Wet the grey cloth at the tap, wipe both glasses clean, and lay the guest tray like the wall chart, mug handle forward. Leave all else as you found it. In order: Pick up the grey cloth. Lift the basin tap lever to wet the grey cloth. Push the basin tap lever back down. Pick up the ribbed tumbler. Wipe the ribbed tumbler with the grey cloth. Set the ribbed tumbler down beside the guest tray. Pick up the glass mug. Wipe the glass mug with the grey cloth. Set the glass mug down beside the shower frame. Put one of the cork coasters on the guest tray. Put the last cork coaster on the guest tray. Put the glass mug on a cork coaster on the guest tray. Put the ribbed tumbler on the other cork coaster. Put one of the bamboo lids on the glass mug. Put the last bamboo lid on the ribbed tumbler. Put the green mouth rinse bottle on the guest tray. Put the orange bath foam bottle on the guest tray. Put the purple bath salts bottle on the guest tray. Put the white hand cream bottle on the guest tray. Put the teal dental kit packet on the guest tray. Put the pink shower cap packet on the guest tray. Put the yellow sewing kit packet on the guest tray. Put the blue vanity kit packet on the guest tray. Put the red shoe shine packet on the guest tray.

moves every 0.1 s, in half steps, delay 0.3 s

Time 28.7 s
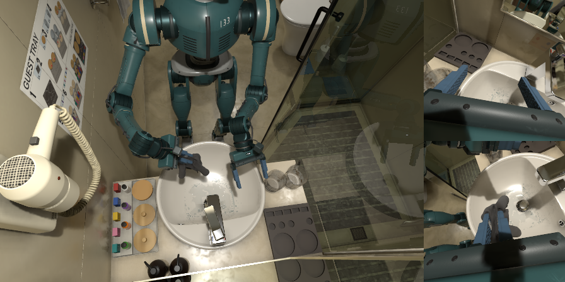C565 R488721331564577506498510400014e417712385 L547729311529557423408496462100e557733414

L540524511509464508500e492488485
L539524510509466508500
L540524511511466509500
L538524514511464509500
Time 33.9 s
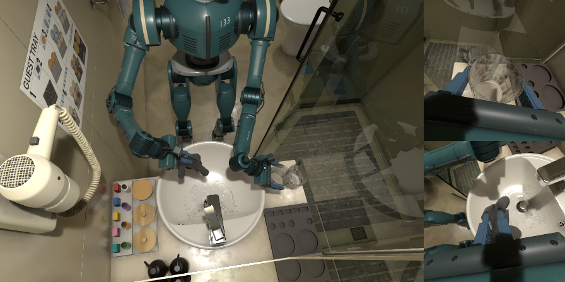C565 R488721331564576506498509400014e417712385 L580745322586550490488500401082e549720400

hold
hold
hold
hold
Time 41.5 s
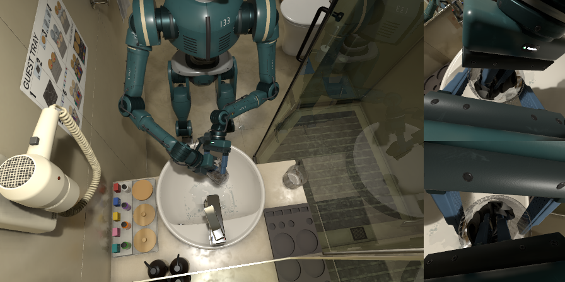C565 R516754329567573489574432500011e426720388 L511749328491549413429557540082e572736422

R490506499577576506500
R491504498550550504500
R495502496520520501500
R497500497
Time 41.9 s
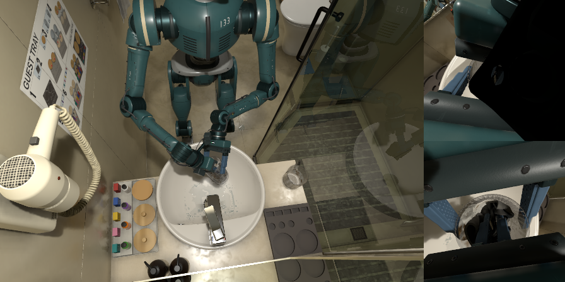C565 R515755329562578492568441456010e428720387 L510749329490549414429557541082e572736422

R497500497502504501500
hold
hold
R491504498534536506500
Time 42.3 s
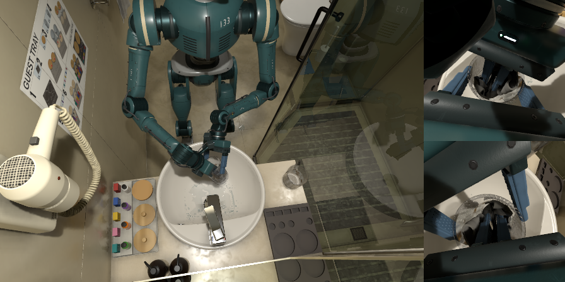C565 R515755329561579494561449439010e430720387 L510749329490550414429557541082e572736422

R487508502569570509500
R488510505583584514500 L503498503
R485510508588584515500
R487508512586584517500
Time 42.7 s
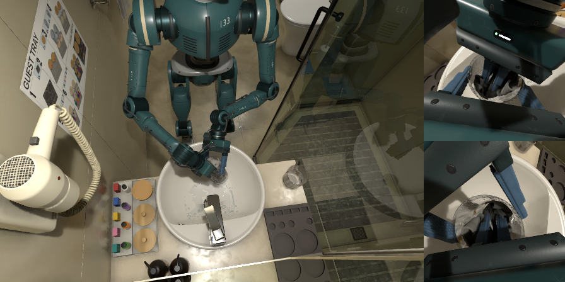C565 R514755330558582497550462423010e431720386 L510749329489550414429556541082e572736422

R488508514585584518500
R491506516585584518500
R494504516579578519500
R495506512552550513500
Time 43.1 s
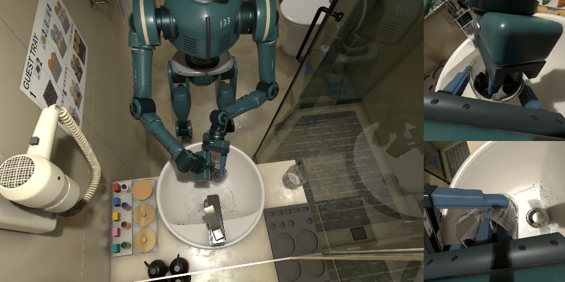C565 R514756332551585514495519402010e438718384 L509750329489551415429556543082e572736422

R493506508523520507500
hold
hold
hold
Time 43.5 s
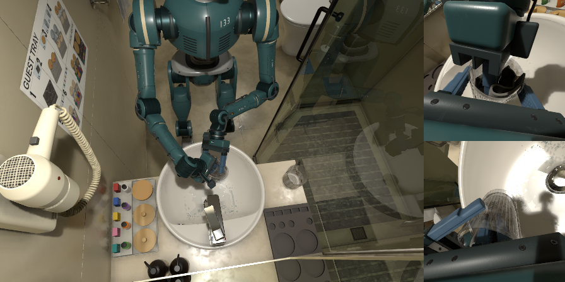C565 R514755334553581526453554430010e444717383 L509750330489551415428555543082e572736423

hold
hold
R498504506532542506500
R505500507557582510500
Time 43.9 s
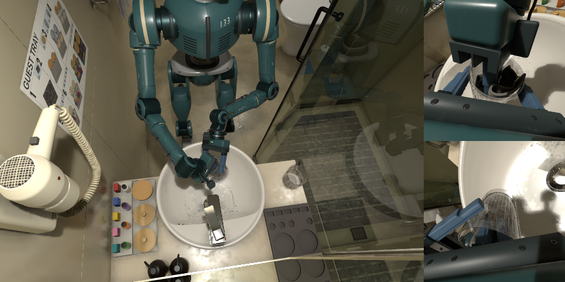C565 R514755335553581527453554430010e444717383 L509750330489551415428555543082e572737423

R509496508570596511500
R511494509573596511500
R512492508576594508500
R514492502578592502500
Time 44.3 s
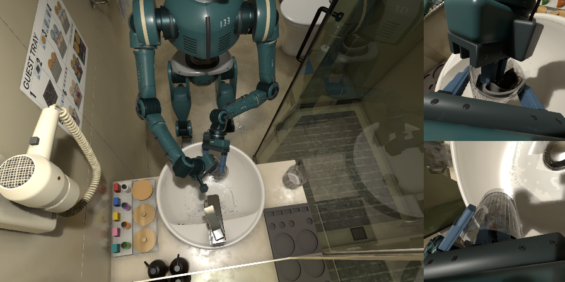C565 R515754335559576525431564467010e444719385 L509750330489551415428556542082e572737423

R514492496579590497500
R512492492576582495500
R510492495551552497500
R508494499521522497500
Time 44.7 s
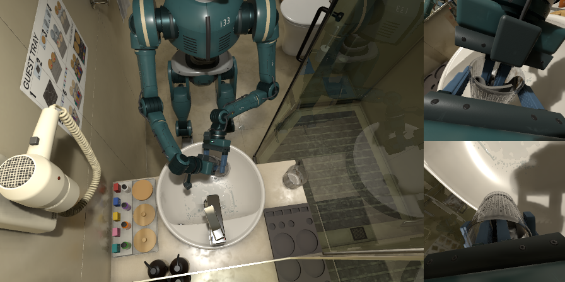C565 R517753335571567519434556551010e445725390 L510749330490550414429556541082e572736423

R507496501506506500500
hold
hold
hold
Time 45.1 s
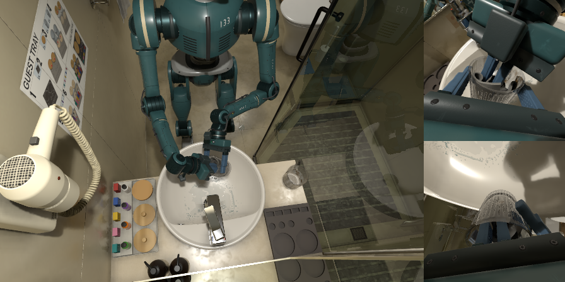C565 R518752333577562514455537581010e447728394 L510749329490550414429557541082e572736423

R507494495537536500500
R505494486571568501500
R503498481581584504500
R500500482580588509500
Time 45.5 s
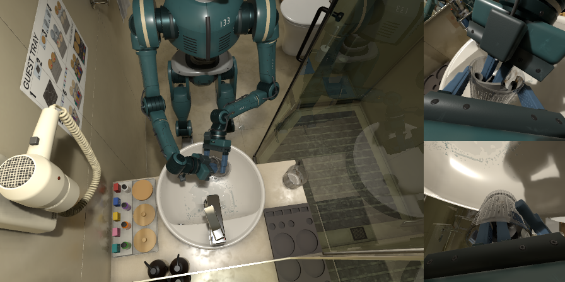C565 R518752333577562514457535584010e447728394 L510749329490550414429557541082e572736423

R495502482579588513500
R492500482575582515500
R488486487546556508500
R484472488514528499500
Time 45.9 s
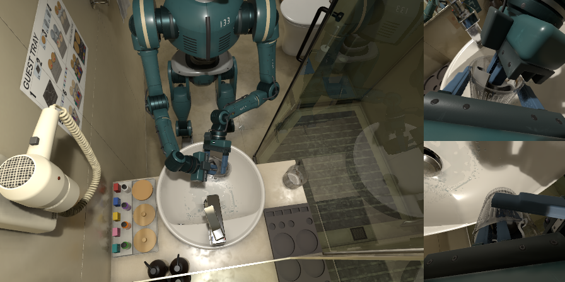C565 R518753330577563502514479597010e450731398 L511749328490549413429558540082e572736422

R481462489498514496500
R481460489488506495500
R495466496461476490500
R510472504432442486500
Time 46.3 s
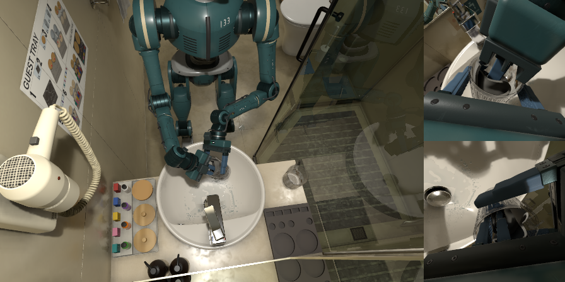C565 R515751329573568495545458579010e453732400 L510748328490548413429558540082e572736422

R518476513418422487500
R518480521416418490500
R513486527417416494500
R509492532419412498500
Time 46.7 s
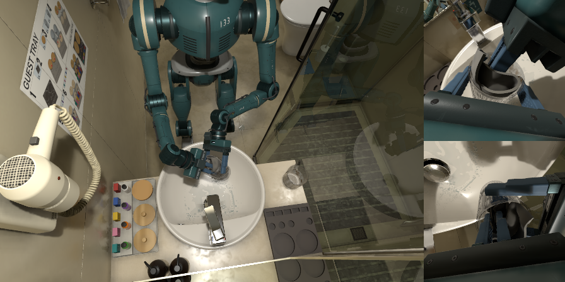C565 R513746329579561494519485597010e448733401 L511748329491549413428557540082e572736422

R505498534422408504500
R502504531430414508500
R500502524458444506500
R504500517485474502500
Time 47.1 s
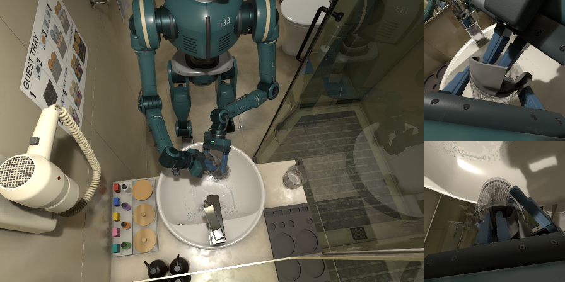C565 R514745333579561508460542581010e443731397 L510749330490549414428557540082e572737423

R507500514
hold
R505502512497490500500
R498508514469462508500
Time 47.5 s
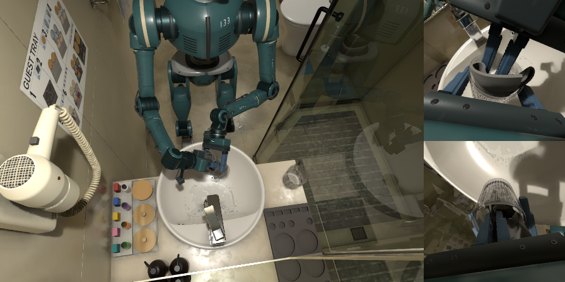C565 R513746335573567515436558551010e440727392 L510749330490550414429557541082e572737423

R490514515440430514500
R487516512429412515500
R483516507430406510500
R483516501431404506500
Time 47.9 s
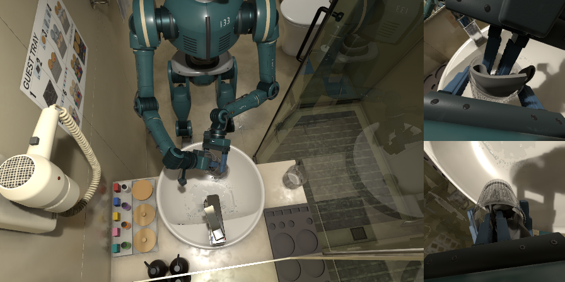C565 R512746336568572516427562530010e440726391 L510749330490550414429557541082e572737423

R483516496432404505500
R484514491432404502500
R485512487436410500500
R488508492457444500500
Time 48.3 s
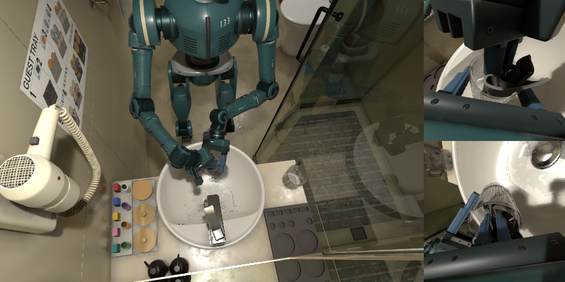C565 R510749335553584516433552448010e437721386 L509750330489550414429556542082e572737423

R490506496483478501500
hold
hold
R491506498499500504500
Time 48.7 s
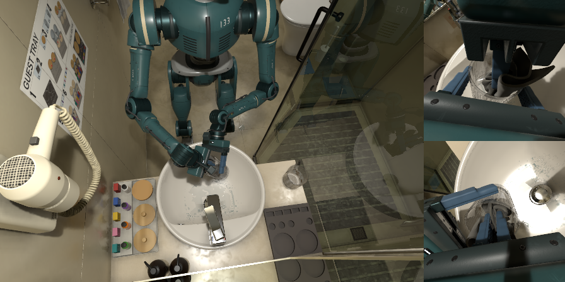C565 R508750334548587510471526408010e434718384 L509750329489550414429556542082e572736422

hold
hold
hold
hold
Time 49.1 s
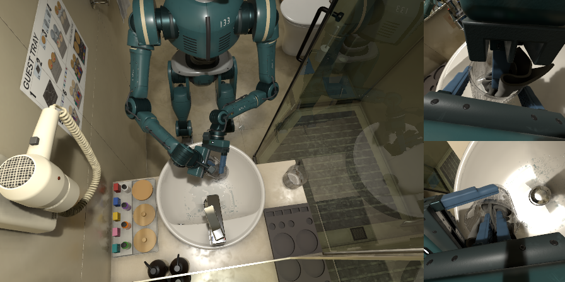C565 R508750333547587510472526408010e434717384 L509750329489550414429556542082e572736422

hold
hold
hold
hold
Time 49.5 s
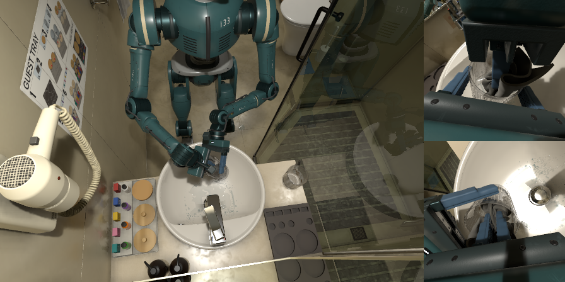C565 R508750333547588510472526408010e434717384 L509750329489550414429556542082e572736422

R492504491467464498500
R493502483436428494500
R493500481420416497500
R496500478418416500500
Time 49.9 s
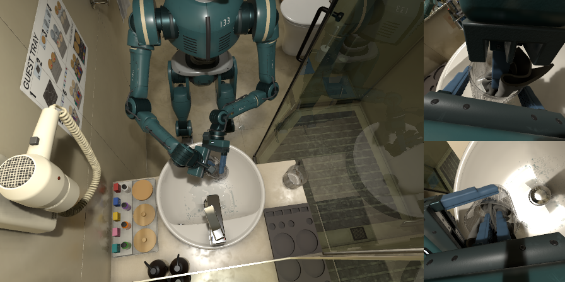C565 R508750333547588509475524406010e434717384 L509750329489550414429556542082e572736422

R498496477418416500500
R503492479416416499500
R504490480416416499500
R507486482415416497500
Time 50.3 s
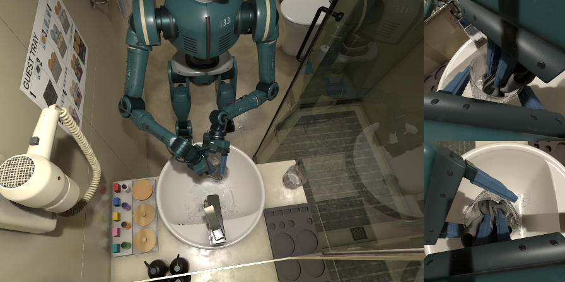C565 R509750330551585492535470411009e428717385 L509749328490549414428557541082e572736422

R511484488417416494500
R511486494426420494500e475488502
R514498493451446495500e491488495
R518514492481476497500e511498494
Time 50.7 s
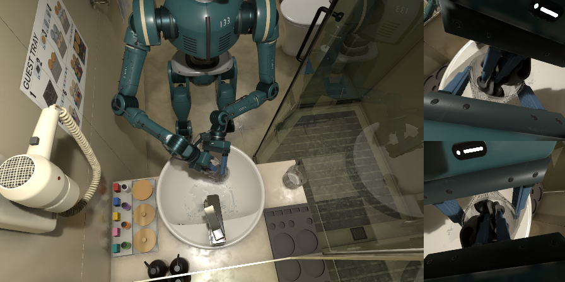C565 R512748329564575481571434477009e421717387 L510749328490549413428557540082e572736422

R522524493497492500500e522504493
R519526493504500501500
R508520491526528504500
R494514489553560506500
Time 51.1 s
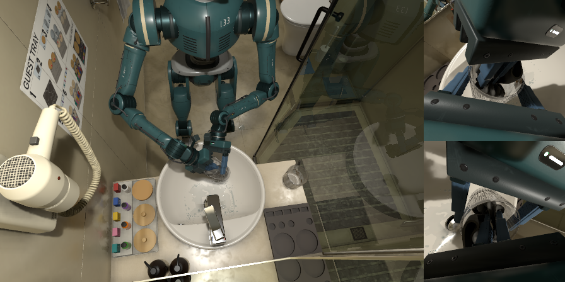C565 R515750329572568486570430518009e419716387 L510749328491550414428557540082e572736422

R487512491573576508500
R486514495584582507500
R484514500588582508500
R485512505590580509500
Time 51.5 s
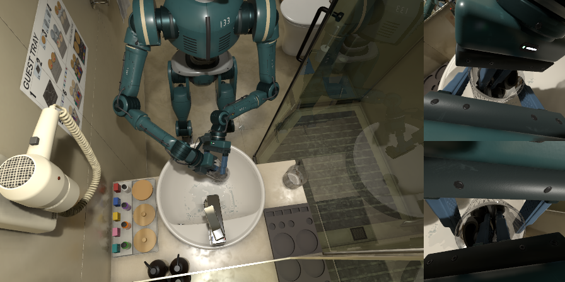C565 R516754329566574486571433480009e423717386 L510749328490550414428557541082e572736422

R488510508590580509500
R491508511590582509500
R492506512587582512500
R494504513585584515500
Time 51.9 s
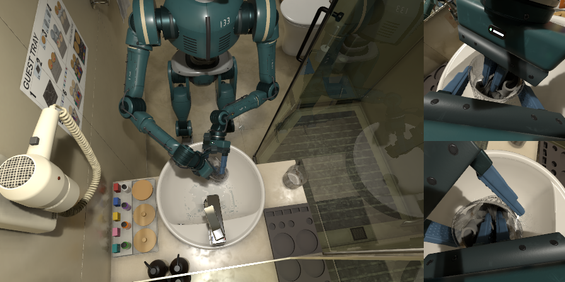C565 R514755330557582501541472413008e429716383 L510750329489550414428556542082e572736422

R495504514582584518500
R500502516581584517500
R502502515581586517500
R504500517578588517500
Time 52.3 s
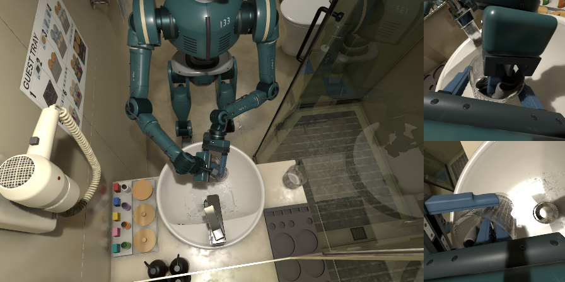C565 R514755332555582517482532407008e435715382 L509750329489551415428556542082e572736422

R508496515576590516500
R512494513575592512500
R515492507576592508500
R514490502577592503500e490526526
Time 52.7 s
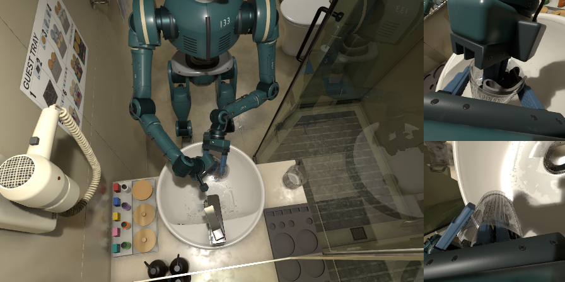C565 R515755335559577524432564464008e439716382 L509750330489551414428556542082e572737423

R515488498579590497500e493526526
R515488492581588496500
R513490485583586496500
R510492482585584500500
